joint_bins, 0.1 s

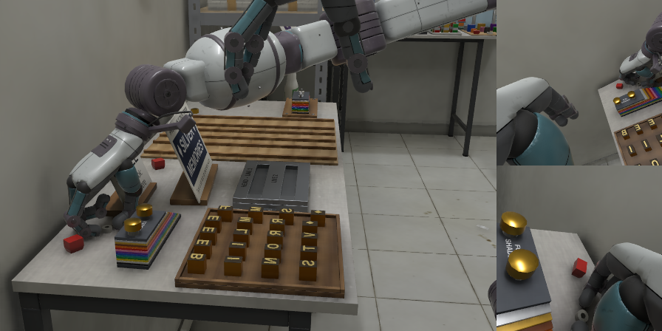R joints 99 -13 -80 32 70 -45 -2, 905 320 -1, 1 1 -100, 69 73 1, 10, tips 24 36 133, 27 79 135, 9 54 93. L joints 61 95 -24 127 72 -70 50, 580 468 292, 0 0 -100, -98 -20 0, 119, tips 22 14 152, 30 -130 154, 6 -130 154. Torso joints 442. Base. Camera 545 1114 415, 14 -93 -34, -99 -15 0

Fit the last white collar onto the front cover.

128 128 128 129 128 128 129 21 128 128 128 128 128 128 128 128 128 128 128 128 128 128 128 128 255 128 128 128 128 128 128 128 128 128 128 128 128 128
